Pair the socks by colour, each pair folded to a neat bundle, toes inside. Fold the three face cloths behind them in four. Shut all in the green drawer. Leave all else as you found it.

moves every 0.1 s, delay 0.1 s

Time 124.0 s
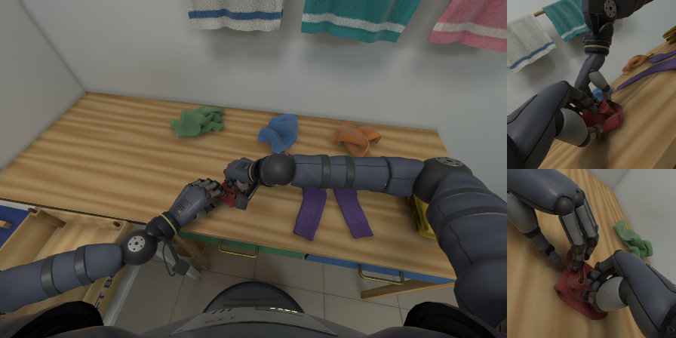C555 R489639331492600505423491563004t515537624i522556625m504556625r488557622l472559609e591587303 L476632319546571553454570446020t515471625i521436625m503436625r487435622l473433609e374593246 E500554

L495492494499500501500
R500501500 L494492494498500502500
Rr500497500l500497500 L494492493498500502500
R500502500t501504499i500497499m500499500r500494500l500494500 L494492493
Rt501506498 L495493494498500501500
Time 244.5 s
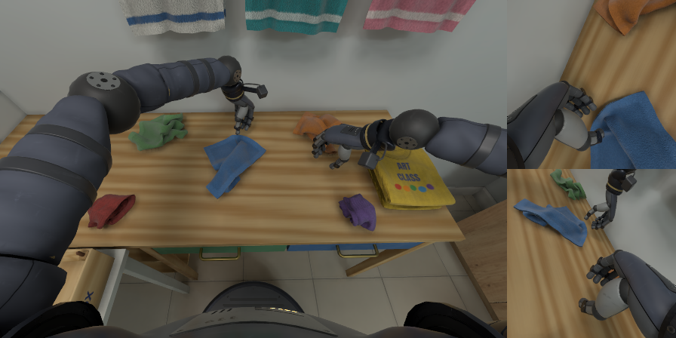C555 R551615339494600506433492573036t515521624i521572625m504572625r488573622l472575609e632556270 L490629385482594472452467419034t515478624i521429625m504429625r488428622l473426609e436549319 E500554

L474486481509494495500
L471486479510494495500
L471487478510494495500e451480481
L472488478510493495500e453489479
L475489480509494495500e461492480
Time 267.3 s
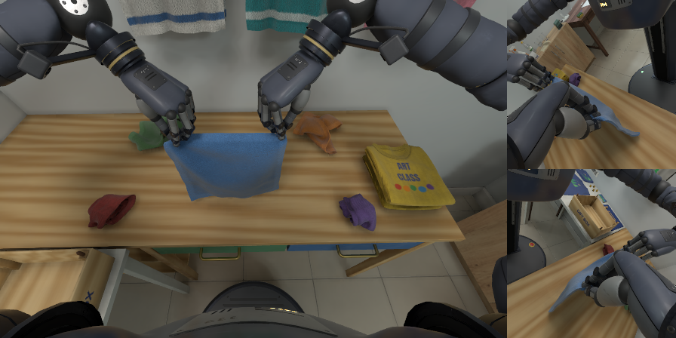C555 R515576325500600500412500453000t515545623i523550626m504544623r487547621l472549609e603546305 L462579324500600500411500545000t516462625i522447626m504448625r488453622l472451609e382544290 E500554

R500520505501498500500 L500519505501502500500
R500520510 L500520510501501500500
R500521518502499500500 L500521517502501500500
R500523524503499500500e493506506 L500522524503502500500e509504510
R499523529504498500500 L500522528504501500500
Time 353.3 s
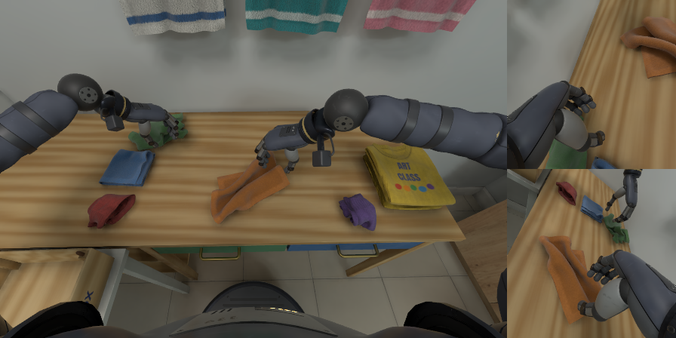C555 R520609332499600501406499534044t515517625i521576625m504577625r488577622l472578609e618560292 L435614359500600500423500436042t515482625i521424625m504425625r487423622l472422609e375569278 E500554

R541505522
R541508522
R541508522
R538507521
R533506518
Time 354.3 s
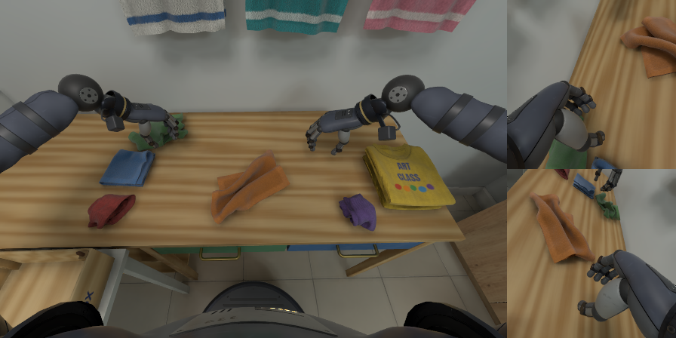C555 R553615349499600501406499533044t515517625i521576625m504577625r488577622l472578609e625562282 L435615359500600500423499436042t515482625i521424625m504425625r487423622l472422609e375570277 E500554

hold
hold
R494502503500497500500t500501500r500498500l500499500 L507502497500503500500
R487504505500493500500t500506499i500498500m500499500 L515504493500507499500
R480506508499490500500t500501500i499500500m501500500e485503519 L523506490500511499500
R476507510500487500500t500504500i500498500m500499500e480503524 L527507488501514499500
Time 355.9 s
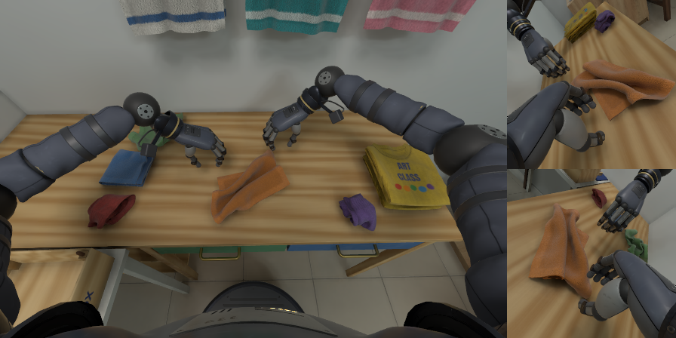C555 R521625363497600499403497476040t515519624i521574625m504575625r488575622l472578609e589572310 L471625342503600500400503493042t515482625i521424625m504425625r487423622l472422609e388581290 E500554

R486519506500492501500 L516519493500508499500
R491515504500495501500 L510515495500506499500
R496508502 L505508497
R499502500501499500500
hold
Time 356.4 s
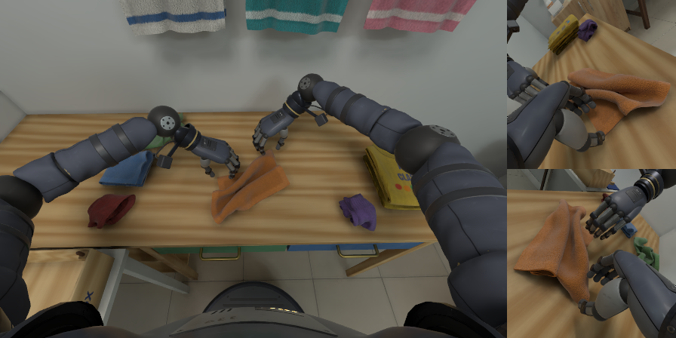C555 R516633365495600498406495466040t515519624i521574625m504575625r488575622l472578609e581575312 L477633339504600500400504504042t515482625i521424625m504425625r487423622l472422609e392584292 E500554

L500500500
R500501500 L500501500r500501500
R500508500e498500501 L500508500
R500515499 L501514500
R500518499499500500500 L502518500
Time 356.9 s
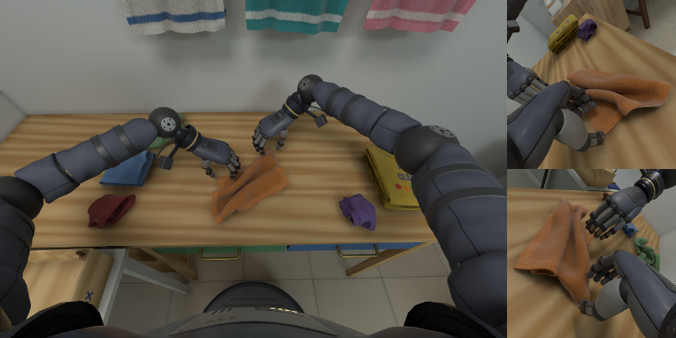C555 R516635365496600499406496465040t515519624i521574625m504575625r488575622l472578609e580575312 L477635339504600499400504504043t515482625i521424625m504425625r487424622l472422609e392585292 E500554

R500517499 L501517500501501500500
R500510500 L500511500
L500503500500500500500
R500500499
hold
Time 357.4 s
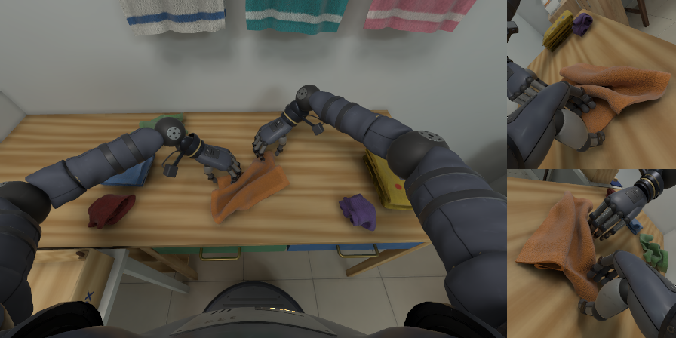C555 R516640365496600498406495465040t515519624i521574625m504575625r488575622l472578609e578578312 L478640340504600500400504505043t515482625i521424625m504425625r487424622l472422609e393588291 E500554

hold
L500500500
R500501500 L500501500
R500502500 L500502500
R500503500 L500502499
R500503500 L500502499
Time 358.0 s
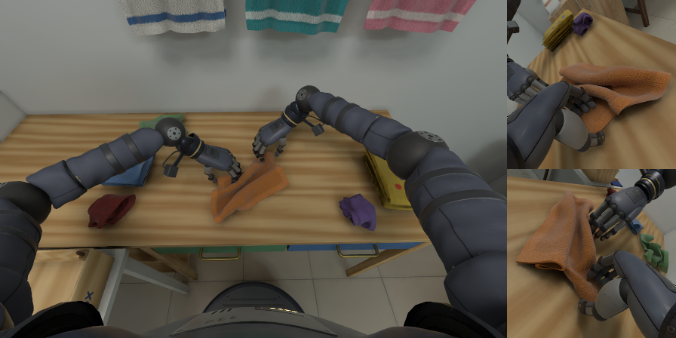C555 R516641364496600498406495466040t515519624i521574625m504575625r488575622l472578609e578578312 L478641340504600500400504505043t515482625i521424625m504425625r487424622l472422609e393588291 E500554

Ri500501500 L500502500
R500503500
L500502500
L500503500
hold
R500504500t500499500 L500504500
Lt500499499i500501500
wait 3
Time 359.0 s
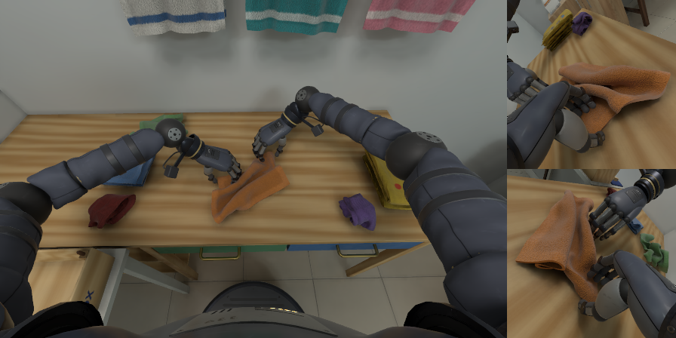C555 R516641365496600498406495466041t515519624i521575625m504574625r488575622l472578609e578578312 L478641340504600500400504505043t515482624i521425625m504425625r487424622l472422609e394588292 E500554

R499504500t500504500i500496500m500496500r500495500l500494500 L501503500t500495500i500505500m500505500r500505500l500504500
R498503499 L502503500
R497503499t500505500i500495500m500496500r500495500l500494500 L503504500i500505500r500505500l500504500
R498504499t500505500i500495500m500496500r500495500l500495500 L503504500t500497500i500505500m500505500r500505500l500504500
R497504499m500496500r500495500l500495500 L503503500t500496500i500505500r500505500l500505500
R497504499t500505500i500495500m500496500r500495500l500495500 L503503501i500505500m500504500r500505500l500505500
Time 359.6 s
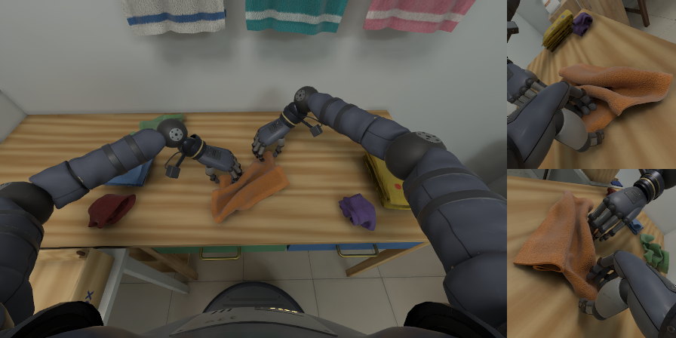C555 R515641365496600498406495466032t515521624i521569625m504569625r488568622l472569609e578579312 L479641340505600500400505505033t515479624i521431625m504431625r487432622l472428609e395588292 E500554

R497504499t500505500i500495500m500496500r500495500l500495500 L503504501t500496500i500505500m500504500r500506500l500505500
R497504499t500506500i500495500m500496500r500495500l500495500 L502504500t500496500i500505500m500504500r500505500l500505500
R497504499t500506500i500495500m500496501r500495500l500495500 L502504500i500505500m500504501r500506500l500506500
R497504499t500506500i500495500m500496501r500495500l500495500 L503504501t500496500i500505500m500504501r500506500l500506500
R497505499t500507499i500495500m500496500r500495500l500495500 L503504501t500496500i500505500m500504500r500506500l500506500
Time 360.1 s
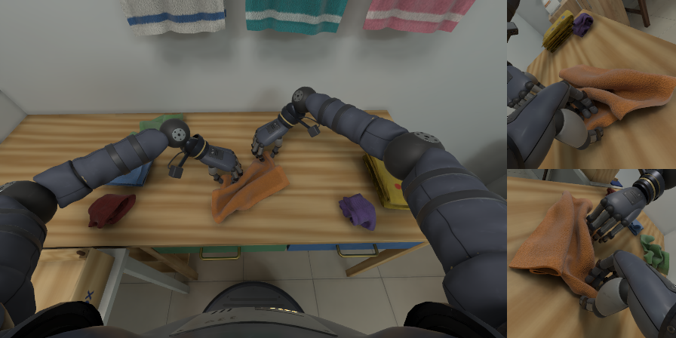C555 R513641364495600498406495466020t515527625i521562625m504562625r488560622l472561609e577579312 L481641340505600500400505505021t515474624i521438625m504438625r487440622l472437609e396589293 E500554

R497505499t500507500i500495500m500495500r500495500l500495500 L502504500t500496500i500505500m500504500r500506500l500506500
R498504499500500500500t500506500i500495500m500496500r500495500l501495500 L502504500t500495500i500505500m500504500r500506500l501506500
R499504499t500505500i500495500m500496501r500495500l501495500 L502504501t500495500i500505500m500504501r500506500l501506500
R499505499t500508499i500495500m500496500r500495500l500495500 L501505501t500495500i500505500m500504501r500506499l500506500
Rt500509499i500494500m500495500r500495500l500495500 Lt500495500i500506500m500504501l500506500
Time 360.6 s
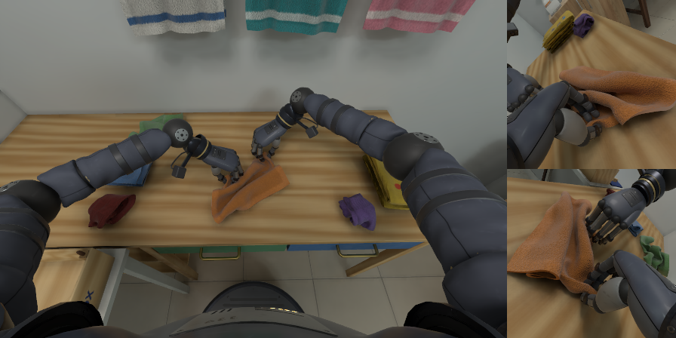C555 R511641363495600498406495466009t515531626i521555626m504555625r488552622l473553609e577579312 L483641340505600500400505505008t515468624i521446626m504446625r487450622l473446610e396589294 E500554

R500505500t500505499i500493499m500495500r500496500 L499504500t500494500i500506499m500505500
Ri500497499m500495500 Lt500492500m500506500r500501500
Rt501508498i500497499m500499500 L498505501t500495499i499503499m500502499
Rt502521494i499492497m500497498 Lt500483495i499510497m500505498
Rt503532489i498486494m500495496 Lt502472489i498516493m501508496
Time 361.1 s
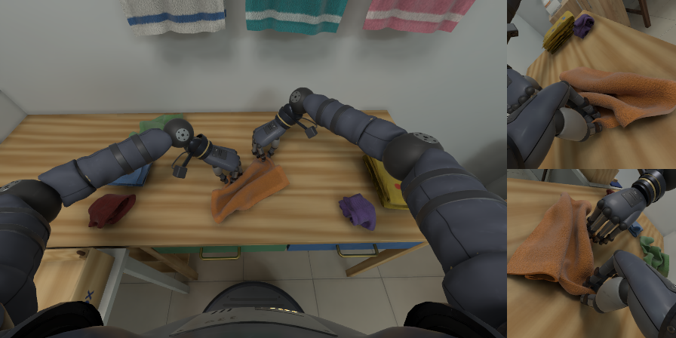C555 R511641363495600498406495465007t514529626i521551626m504552626r488547622l473549609e577579312 L483641340505600500400505505003t516467626i521448626m504449626r487453621l472451610e397589294 E500554

Rt505539484i498482492m500493496 Lt503465484i497520491m501510495
hold
Lm500510495
hold
R501501500 L498501501
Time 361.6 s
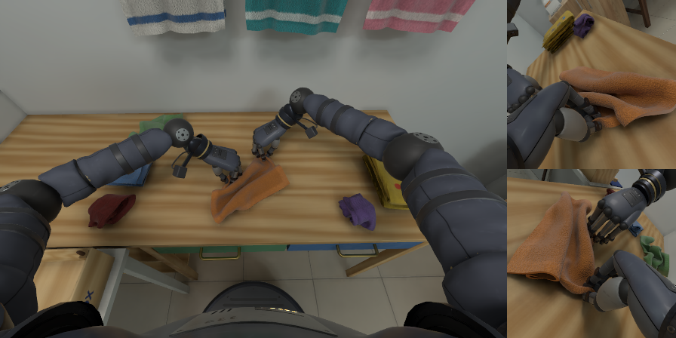C555 R511641363495600498406495466002t513534625i520550626m503551624r488547622l473549609e577579312 L483641340505600500400505505000t516465625i523449626m504450626r487453621l472451610e396589294 E500554

R501496498500501499500 L496496502500500502500
R501487496501502497500t506535485 L495487503500501503500
R502478495501502497500 L495478502500502503500
R502472493501501497500 L495472501500502502500
R501472492500501498500 L495472501500502502500
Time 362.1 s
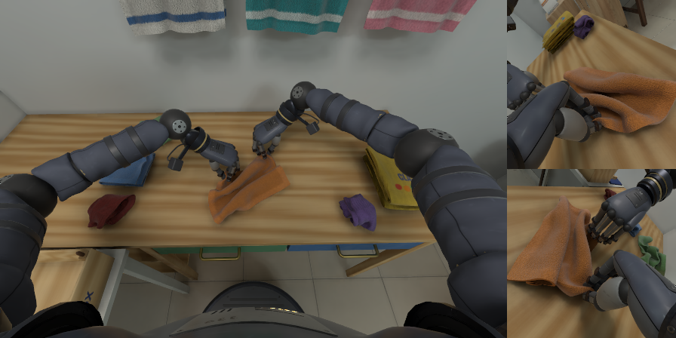C555 R512633361499600500405499468001t513535625i520551626m503552625r488547622l473549609e582575312 L480633340501600500400501507000t516464625i523449626m503450626r487453621l472451610e395585295 E500554

R500472491500502499500 L494472501499502501500
R501472491e514484499 L493472500499503501500
R501471488500501500500 L492472497500503501500
R500470484 L492470494500503500500
R499469481499501500500 L491469492500504500500
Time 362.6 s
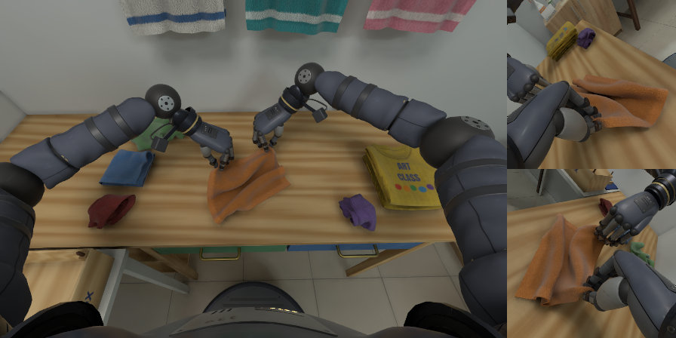C555 R512618355500600500405500470001t513535625i520551626m503552625r488547622l473549609e590567310 L477618339500600500401500512000t516464625i523449626m503450626r487453621l472451610e393578296 E500554

R499468480 L491468491500504500500
R499468479500501500500 L491468490500504500500e492484499
R499468478500501500500 L492468489499504500500e493483500
R499469477e512482496 L494469488500504500500
R499470477 L495470488500504500500
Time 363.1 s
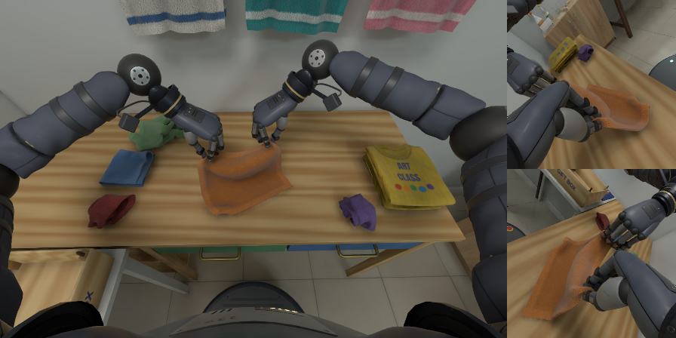C555 R511601343500600500404500472001t512535625i520551626m503552625r488547622l473549609e597559308 L472601334500600500402500519000t516464625i523449626m503450626r487453621l472451610e389571295 E500554

R499471476 L496471486499504500500
R499470474 L497470484499504500500
R500469472 L497469481500505500500
R501468469 L497468478500505501500
R501469467e510482493 L497469476500504500500
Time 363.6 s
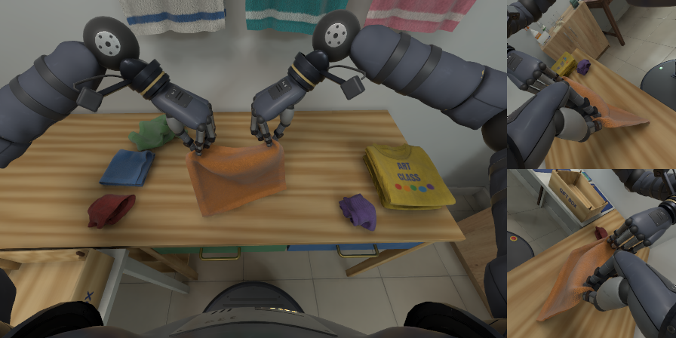C555 R511584329500600500404500472001t512535625i520551626m503552625r488547622l473549609e603552305 L470584325500600500404500527000t516464625i523449626m503450626r487453621l472451610e387564295 E500554

R500470467 L497470476499504500500
R500473470 L496473478499504500500e496486498
R500476474 L497476481500503500500
R501483480 L498483485500502500500
R501489487 L499489489
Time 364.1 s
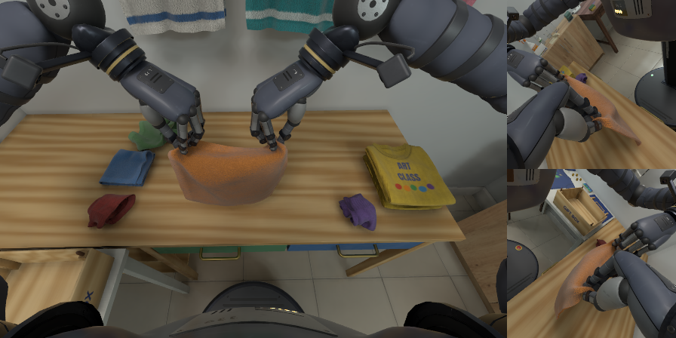C555 R511571314500600500404500472001t512535625i520551626m503552625r488547622l473549609e606544302 L469571314500600500405500533000t516464625i523449626m503450625r487453621l472451610e384558294 E500554

R500494493 L500494495499501500500
R500498498 L500498499
hold
hold
hold
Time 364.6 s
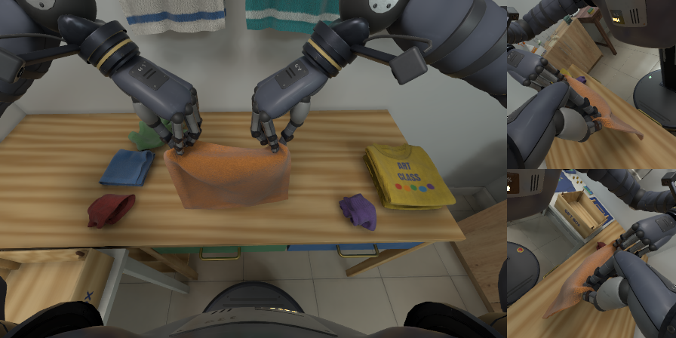C555 R511569312500600499404500472001t512535625i520551626m503552625r488547622l473549609e606543302 L469569312500600500406500534000t516464625i523449626m503450625r487453621l472451610e384557294 E500554

hold
hold
hold
hold
hold
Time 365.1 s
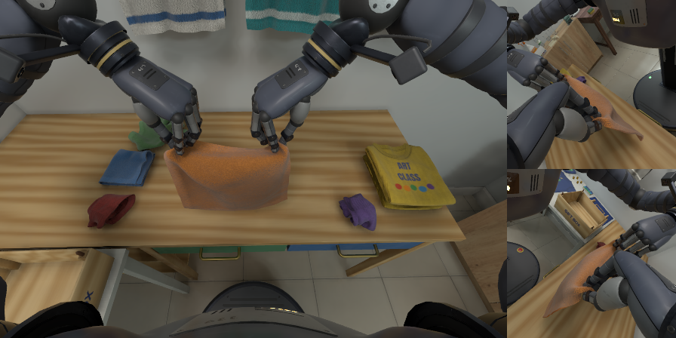C555 R511569313500600499404500472001t512535625i520551626m503552625r488547622l473549609e606543302 L469569312500600500406500534000t516464625i523449626m503450625r487453621l472451610e384557294 E500554

hold
hold
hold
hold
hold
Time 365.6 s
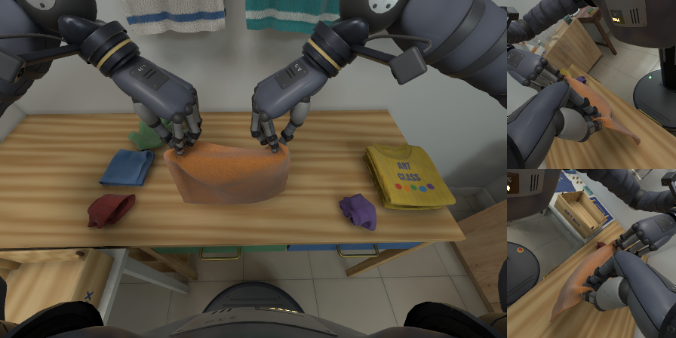C555 R511569313500600499404500472001t513535625i520551626m503552625r488547622l473549609e606543302 L469569312500600500406500534000t516464625i523449626m503450625r487453621l472451610e384557294 E500554

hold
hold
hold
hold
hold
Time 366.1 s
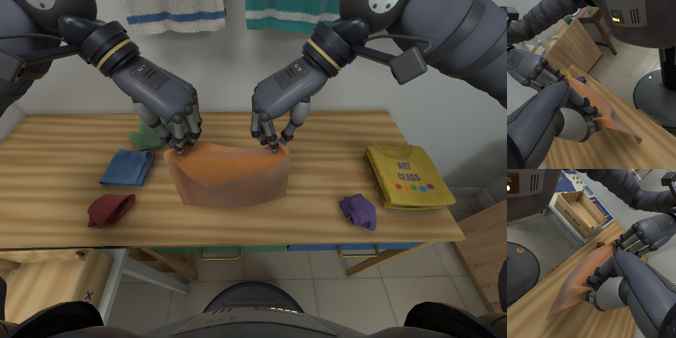C555 R511569313500600499404500472001t513535625i520551626m503552625r488547622l473549609e606543302 L469569312500600500406500534000t516464625i523449626m503450625r487453621l472451610e384557294 E500554

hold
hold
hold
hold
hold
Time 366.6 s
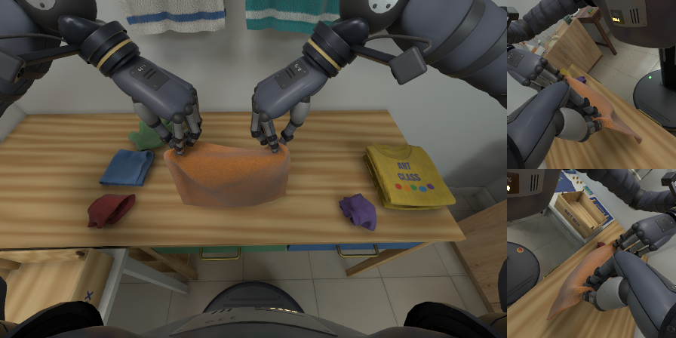C555 R511569313500600499404500472001t513535625i520551626m503552625r488547622l473549609e606543302 L469569312500600500406500534000t516464625i523449626m503450625r487453621l472451610e384557294 E500554

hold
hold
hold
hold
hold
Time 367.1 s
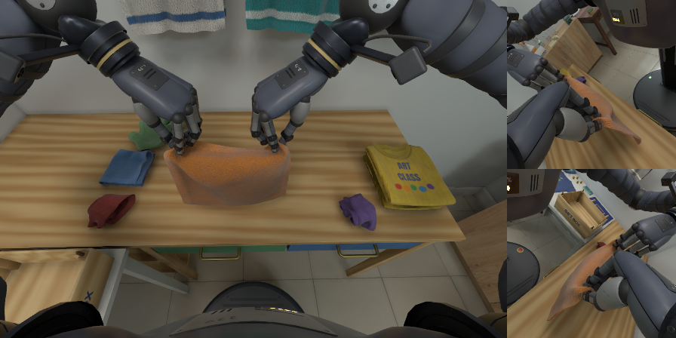C555 R511569313500600499404500472001t513535625i520551626m503552625r488547622l473549609e606543302 L469569312500600500406500534000t516464625i523449626m503450625r487453621l472451610e384557294 E500554

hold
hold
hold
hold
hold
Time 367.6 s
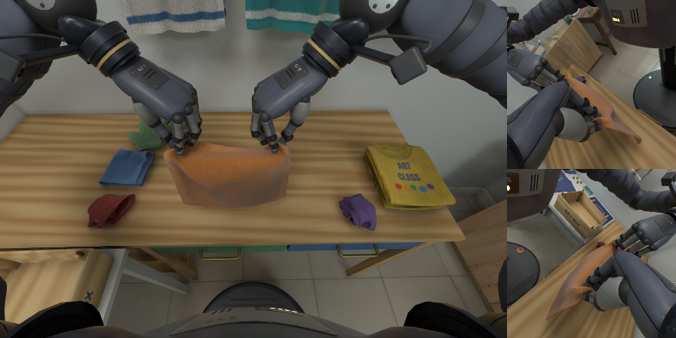C555 R511569313500600499404500472001t513535625i520551626m503552625r488547622l473549609e606543302 L469569312500600500406500534000t516464625i523449626m503450625r487453621l472451610e384557294 E500554

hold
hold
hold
R500504494502501500500 L500504494502500500500
R500508488504501500500 L500508488504500500500
R501514480506500500500 L500514481506500500500
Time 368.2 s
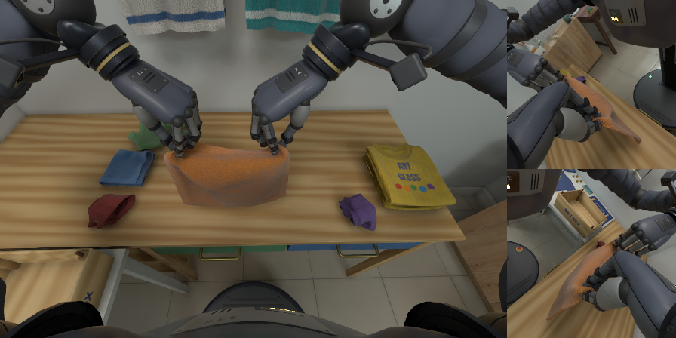C555 R511571310500600502404501472001t513535625i520551626m503552625r488547622l473549609e608544301 L469571310500600502406499533000t516464625i523449626m503450626r487453621l472451610e383558292 E500554

R501518477507500500500 L500518477507500500500
R501521479507500500500 L500521478507500500500
R500522484507500500500 L500522484507500500500
R500522493507500500500e505503496 L500522493506500500500
R500522500506500500500 L500522500506500500500
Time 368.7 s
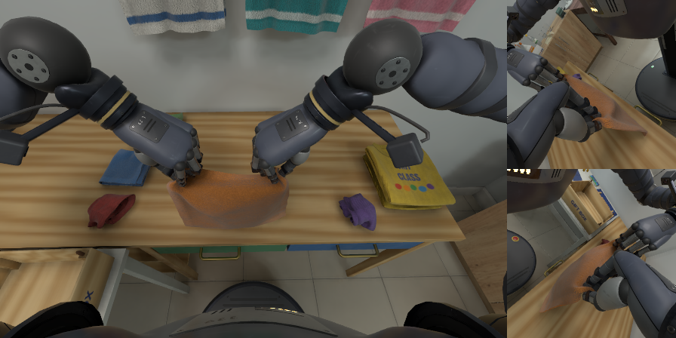C555 R512582302500599515404504473001t513535625i520551626m503552625r488547622l473549609e612546298 L469582302500599515406495533000t516464625i523449626m503450626r487453621l472451610e377561284 E500554

R500519505505500500500 L500519505505501500500
R500516507504500500500 L500516507504500500500
R501510509503500500500 L500510510503500500500
R500505511503500500500 L500505512503500500500
R500502515 L500502515502500500500
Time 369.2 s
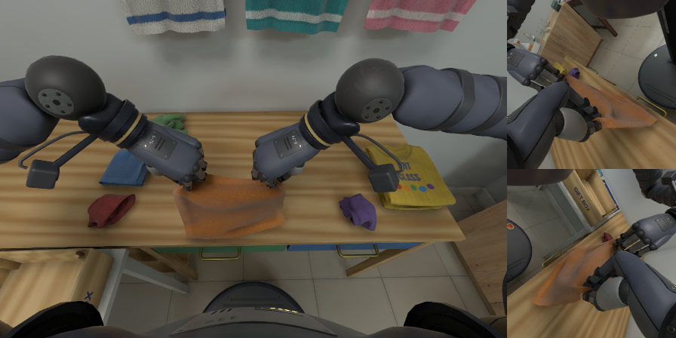C555 R512589306500597522404506473001t513535625i520551626m503552625r488547622l473549609e612549298 L469589306500598522406492533000t516464625i523449626m503450626r487453621l472451610e377565283 E500554

R500501518502500500500 L499502518502500500500
R500501521502500500500 L499501520502500500500
R499501522502500500500 L500501521502500500500e504498506
R499501523502500500500 L500501523
R500501523 L500501523501500500500
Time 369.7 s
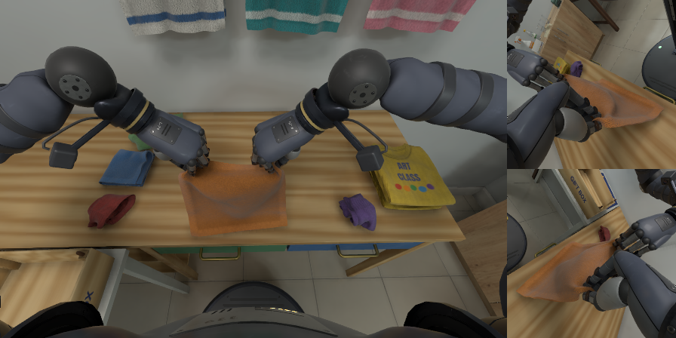C555 R511590318500597525404507473001t513535625i520551626m503552625r488547622l473549609e611551299 L468590317500597525406491533000t516464625i523449626m503450626r487453621l472451610e379565286 E500554

R500501522 L500501522501500500500
R500502521 L500501521
R500503519501500500500 L500503520501500500500
R500505518 L500505518
R500508518e496502503 L500508517
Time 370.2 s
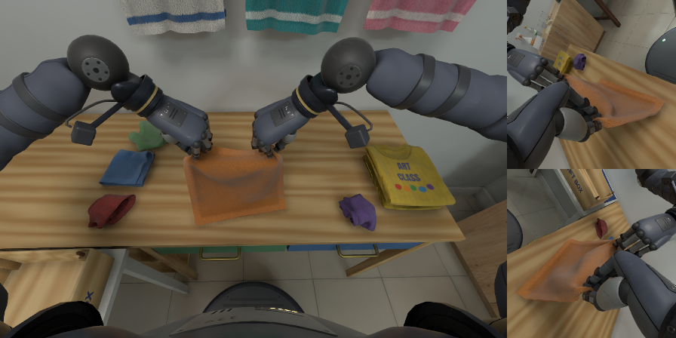C555 R512592329500597526404507473001t513535625i520551626m503552625r488547622l473549609e608553301 L469592328500597526406491533000t516464625i523449626m503450626r487453621l472451610e382567290 E500554

R500510517e496503503 L500510517
R500512517e496505503 L499512518
R500513517e496506503 L500513517
R500513518 L500513517
R500513517 L500514517
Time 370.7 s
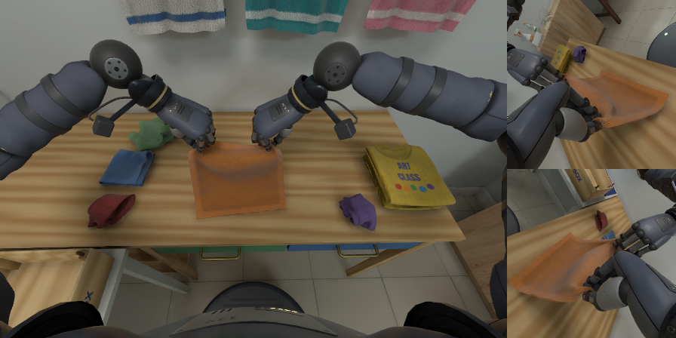C555 R512598338500597526404507473001t513535625i520551626m503552625r488547622l473549609e606555303 L468598338500597526406491533000t516464625i523449626m503450626r487453621l472451610e386569292 E500554

R500514517 L500514517
R500514518 L500514518
R499515518 L500515518
R499516518 L500516518
R500516518 L499516518
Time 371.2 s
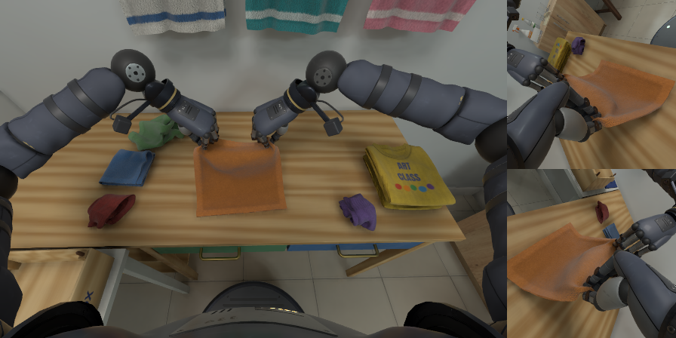C555 R511606348500597526404507473001t513535625i520551626m503552625r488547622l473549609e602560305 L468606347500597526406491533000t516464625i523449626m503450626r487453621l472451610e390573295 E500554

R500516518 L500516518
R500515517 L500515516
R500515516 L500514515
R500514515 L500514515
R500514515 L500514515
